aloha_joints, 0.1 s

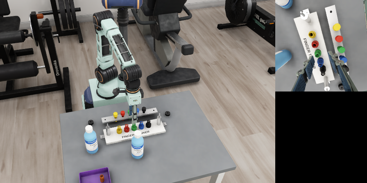R joints -26 -1 -14 112 0 68 -78, 392 72 999, 0 0 -100, -100 0 0, 47. Torso joints 242. Base. Camera 1325 -162 2034, -72 20 -67, 26 97 1
[-0.448, -0.011, -0.249, 1.963, -0.003, 1.184, -1.369, 0.34, 0.242, 0.000, 0.000, 0.000]

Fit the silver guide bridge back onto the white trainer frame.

[-0.463, -0.120, -0.221, 2.056, -0.028, 1.200, -1.315, 0.38, 0.242, 0.000, 0.000, 0.000]
